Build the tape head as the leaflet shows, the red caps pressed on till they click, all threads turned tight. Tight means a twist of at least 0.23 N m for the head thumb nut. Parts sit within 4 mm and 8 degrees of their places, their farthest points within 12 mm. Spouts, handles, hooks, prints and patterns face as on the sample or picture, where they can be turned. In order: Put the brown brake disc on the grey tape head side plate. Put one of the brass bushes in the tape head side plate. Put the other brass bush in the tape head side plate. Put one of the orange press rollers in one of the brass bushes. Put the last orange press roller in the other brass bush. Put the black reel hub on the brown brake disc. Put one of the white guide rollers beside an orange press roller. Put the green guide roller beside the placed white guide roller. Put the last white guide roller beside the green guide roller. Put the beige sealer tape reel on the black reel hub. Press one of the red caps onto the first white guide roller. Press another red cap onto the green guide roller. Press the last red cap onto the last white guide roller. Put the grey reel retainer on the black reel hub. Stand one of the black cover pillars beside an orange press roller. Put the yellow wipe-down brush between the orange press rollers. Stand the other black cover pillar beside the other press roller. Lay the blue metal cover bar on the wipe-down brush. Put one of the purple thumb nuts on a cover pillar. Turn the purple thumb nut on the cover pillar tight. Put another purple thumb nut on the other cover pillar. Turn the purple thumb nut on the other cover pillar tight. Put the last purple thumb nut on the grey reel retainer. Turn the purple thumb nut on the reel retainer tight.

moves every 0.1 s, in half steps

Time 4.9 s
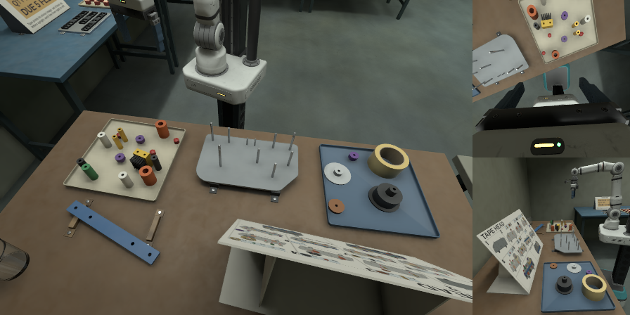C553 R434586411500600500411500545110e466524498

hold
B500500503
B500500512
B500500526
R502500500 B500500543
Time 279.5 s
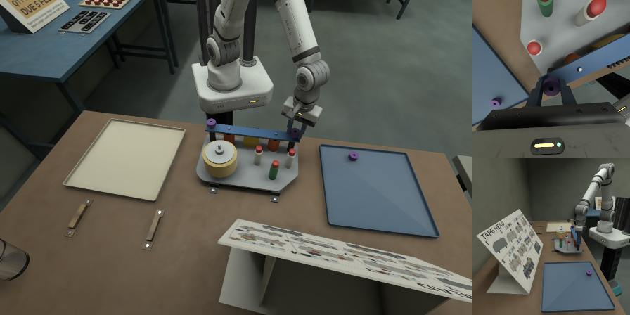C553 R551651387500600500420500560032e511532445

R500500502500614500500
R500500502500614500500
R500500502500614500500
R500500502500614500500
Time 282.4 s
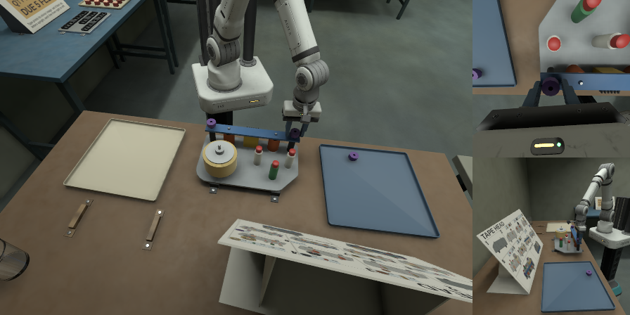C553 R551651388500600500400500494040e511532445

R500500500500394500500
R500500500500394502500
R500500500500394502500
R500500500500394500500
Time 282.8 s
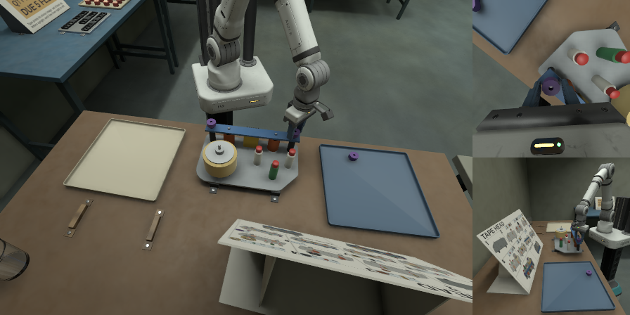C553 R551651388500600500433500426040e511532445

R500500500500394500500
R500500500500392500500
R500500500500392500500
R500500500500394500500
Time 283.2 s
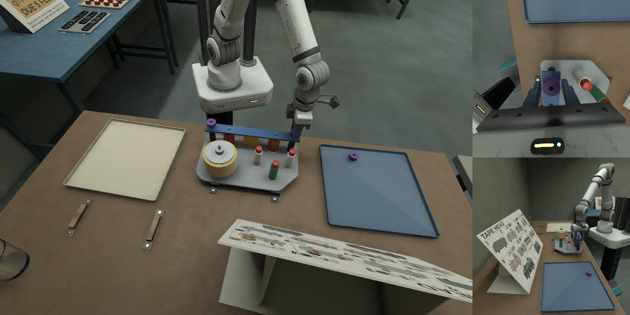C553 R551651388500600500505500400040e511532445

R500498500500394500500
R500498502500394500500
R500500500500394500500
R500500500500392500500
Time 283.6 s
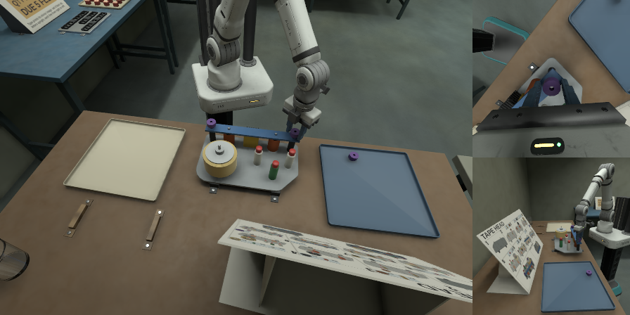C553 R551651388500600500567500425040e511532445

R500500500500392500500
R500500500500394500500
R500500500500402500500
R500498500500436500500
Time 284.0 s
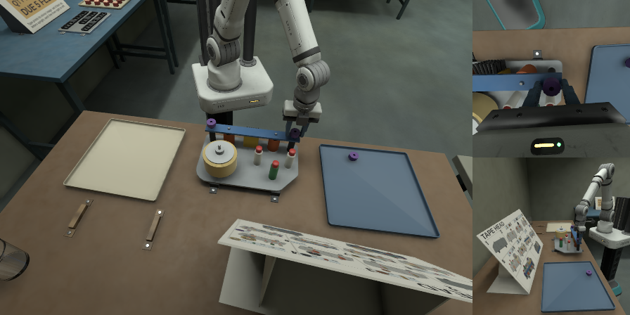C553 R551651388499600500600501499040e511532445

hold
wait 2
R500500500500500500486
hold
hold
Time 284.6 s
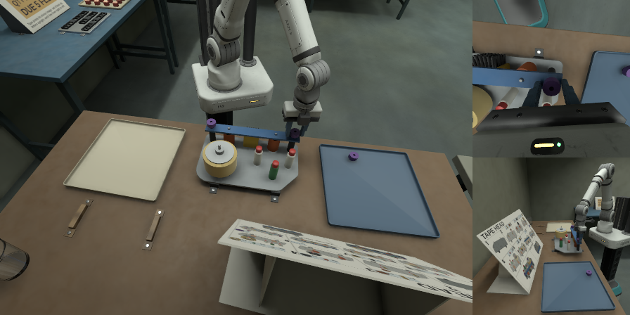C553 R551651388499600500600501503040e511532445

hold
hold
hold
R498500500500524500500
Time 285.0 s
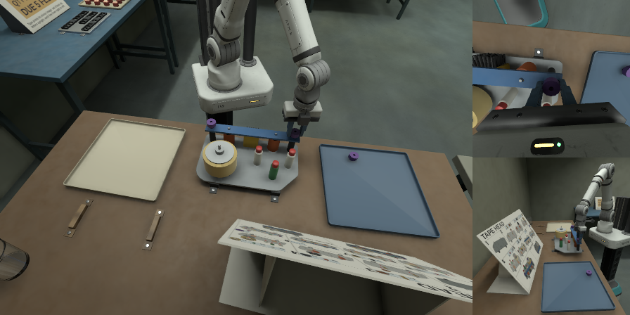C553 R551651388500600500600500502032e511532445

R498500500500566500500
R498500500500596500500
R498500500500604500500
R498500500500606500500
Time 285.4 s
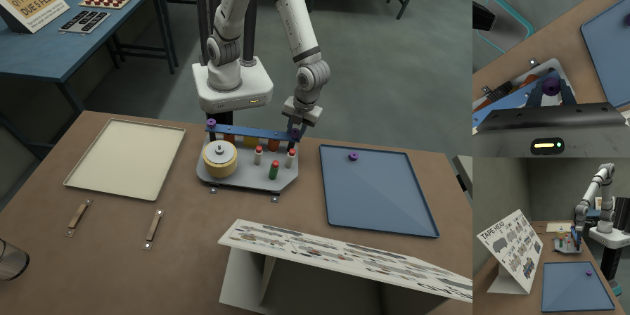C553 R551651388500600500579500439032e511532445

R498500500500608500500
R498500500500608500500
R498500500500608500500
R498500501500606500500
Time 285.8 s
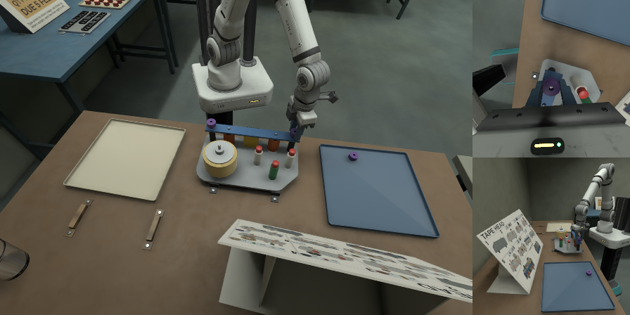C553 R552651388500600500513500401032e511532445

R498500501500606500500
R498500501500608500500
R498500501500608500500
R498500501500608500500
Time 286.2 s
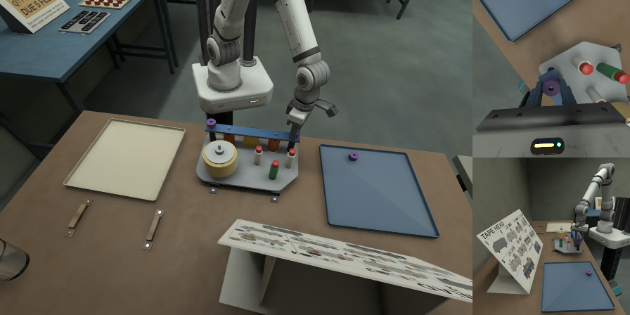C553 R552651388500600500440500420032e511532445

R498500501500608500500
R498500501500606500500
R498500501500606500500
R498500501500608500500
